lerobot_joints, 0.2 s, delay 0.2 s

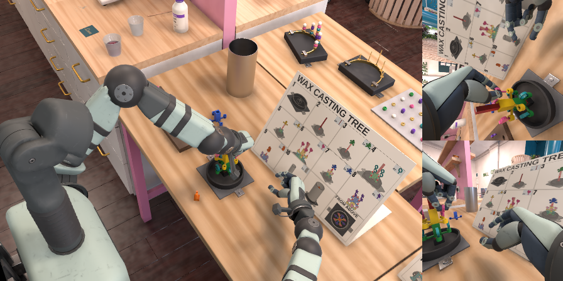R joints 75 30 90 70 7 -24 -53, 618 19 76, -16 84 -52, 86 37 34, 16, tips 13 19 104, 13 59 105, 6 37 62, -9 34 55. L joints 138 -1 35 99 52 -4 -5, 562 135 120, -1 34 -94, -100 -4 -1, 0, tips 13 -33 105, 13 -46 106, 6 -37 54, -8 -36 48. Torso joints 683. Base. Camera 65 -477 1093, 36 54 -76, 84 -54 1
{"right_j1.pos": 75.3, "right_j2.pos": 30.0, "right_j3.pos": 90.1, "right_j4.pos": 70.1, "right_j5.pos": 6.7, "right_j6.pos": -23.7, "right_j7.pos": -53.2, "right_grip.pos": 20, "right_thumb_x.pos": 12.6, "right_thumb_y.pos": 19.4, "right_thumb_z.pos": 104.2, "right_index_x.pos": 12.8, "right_index_y.pos": 59.3, "right_index_z.pos": 105.3, "right_middle_x.pos": 5.6, "right_middle_y.pos": 36.8, "right_middle_z.pos": 62.0, "right_ring_x.pos": -8.7, "right_ring_y.pos": 33.9, "right_ring_z.pos": 55.0, "left_j1.pos": 138.2, "left_j2.pos": -0.8, "left_j3.pos": 35.4, "left_j4.pos": 98.9, "left_j5.pos": 52.0, "left_j6.pos": -3.7, "left_j7.pos": -5.4, "left_grip.pos": 0, "left_thumb_x.pos": 12.6, "left_thumb_y.pos": -33.3, "left_thumb_z.pos": 104.8, "left_index_x.pos": 13.5, "left_index_y.pos": -46.2, "left_index_z.pos": 105.8, "left_middle_x.pos": 5.5, "left_middle_y.pos": -37.1, "left_middle_z.pos": 53.8, "left_ring_x.pos": -8.2, "left_ring_y.pos": -35.7, "left_ring_z.pos": 48.3, "t1.pos": 682.6, "forward.pos": 0.0, "left.pos": 0.0, "turn_left.pos": 0.0}

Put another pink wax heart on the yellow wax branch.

{"right_j1.pos": 75.3, "right_j2.pos": 29.9, "right_j3.pos": 90.2, "right_j4.pos": 70.1, "right_j5.pos": 6.7, "right_j6.pos": -23.7, "right_j7.pos": -53.2, "right_grip.pos": 20, "right_thumb_x.pos": 12.7, "right_thumb_y.pos": 19.3, "right_thumb_z.pos": 104.2, "right_index_x.pos": 12.7, "right_index_y.pos": 59.2, "right_index_z.pos": 105.3, "right_middle_x.pos": 5.6, "right_middle_y.pos": 36.9, "right_middle_z.pos": 62.1, "right_ring_x.pos": -8.7, "right_ring_y.pos": 33.8, "right_ring_z.pos": 54.6, "left_j1.pos": 138.3, "left_j2.pos": -0.4, "left_j3.pos": 35.3, "left_j4.pos": 99.4, "left_j5.pos": 51.9, "left_j6.pos": -3.3, "left_j7.pos": -5.3, "left_grip.pos": 0, "left_thumb_x.pos": 13.5, "left_thumb_y.pos": -41.5, "left_thumb_z.pos": 101.8, "left_index_x.pos": 14.7, "left_index_y.pos": -36.8, "left_index_z.pos": 102.6, "left_middle_x.pos": 5.5, "left_middle_y.pos": -37.1, "left_middle_z.pos": 54.4, "left_ring_x.pos": -8.2, "left_ring_y.pos": -35.6, "left_ring_z.pos": 48.3, "t1.pos": 682.6, "forward.pos": 0.1, "left.pos": 0.1, "turn_left.pos": 0.0}
